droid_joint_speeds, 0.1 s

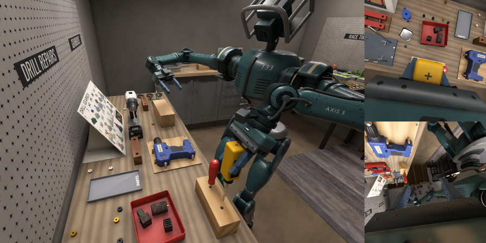R joints 79 84 -80 102 149 -84 -87, 357 -288 269, -17 85 -50, -98 -20 -1, 78. L joints 94 61 -84 109 80 -73 31, 526 255 259, 46 -15 -87, -30 -95 0, 42. Torso joints 425. Base. Camera 844 475 592, -51 -70 -50, -82 57 3

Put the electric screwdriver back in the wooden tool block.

[0.00, 0.00, 0.00, 0.00, 0.00, 0.00, 0.00, 0.29, 0.00, 0.00, 0.00, 0.00, 0.00, 0.00, 0.00, 0.71, 0.000, 0.000, 0.000, 0.00]
